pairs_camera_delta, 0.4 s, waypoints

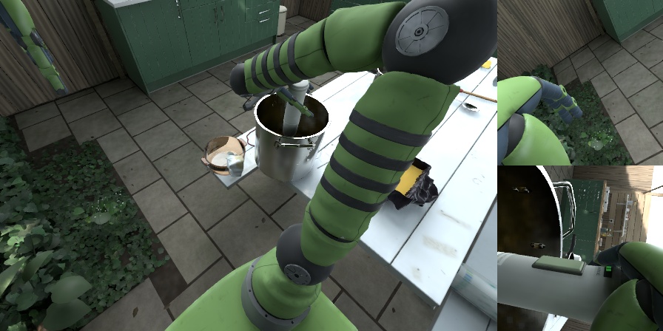R 190 -204 694, 86 38 34, 11 -80 59, 114, tips 15 -26 141, 23 103 144, 6 103 144. L -337 -160 373, 0 63 78, 66 59 -47, 118, tips 15 27 141, 23 -110 144, 6 -110 144. Camera 1088, 0 -63 -78

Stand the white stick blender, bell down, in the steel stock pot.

R: position x=-15 y=-10 z=-4 grip=-6 thumb thumb_x=+0 thumb_y=+6 thumb_z=+2 index index_x=+0 index_y=+0 index_z=+0 middle middle_x=+0 middle_y=+0 middle_z=-1 | L: position x=+0 y=+0 z=+0 rotation rx=+0.1 ry=+0.0 rz=+0.0
